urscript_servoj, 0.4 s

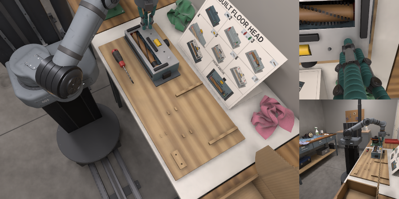R joints -26 -94 57 53 -24 83 144, -40 495 104, 0 0 -100, -75 -66 0, 18. Torso joints 789. Base. Camera 652 127 894, -39 22 -89, 49 87 0
servoj([-0.4512, -1.6345, 0.9878, 0.9278, -0.4181, 1.4535, 2.5204])
rq_move(218)
set_torso([0.789])
set_base([0.000, 0.000, 0.0000])

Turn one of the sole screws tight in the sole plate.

servoj([-0.5184, -1.5682, 0.9330, 1.0448, -0.3907, 1.3761, 1.5838])
set_base([0.000, 0.000, 0.0002])
